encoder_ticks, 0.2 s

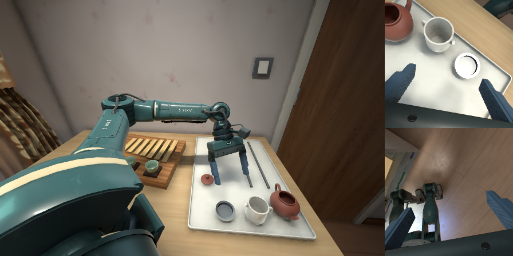R joints -4 121 30 109 -52 100 -147, 336 -344 1115, 0 0 -100, 0 -100 0, 110. L joints 99 68 -102 104 -56 77 -77, 404 242 912, -17 -51 -84, -95 32 0, 98. Torso joints 316. Base. Head 50 29. Camera 88 69 1271, 57 67 -48, 76 -65 0
2000,3429,2391,3292,1459,3184,370,110,3172,2818,892,3232,1413,2924,1168,98,316,0,0,2048,2611,2374

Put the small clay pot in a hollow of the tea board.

2000,3429,2391,3291,1460,3185,370,110,3166,2701,893,3155,1427,2951,1102,98,315,0,0,2048,2612,2374
